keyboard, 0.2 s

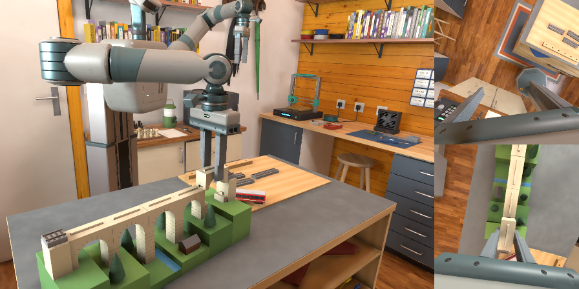R -1 294 714, 1 100 1, -70 0 71, 36. L 123 36 1611, 0 100 0, -35 0 -94, 128. Base. Camera 470, 1 29 96, 100 -4 0

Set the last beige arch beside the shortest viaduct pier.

R> f5 x10
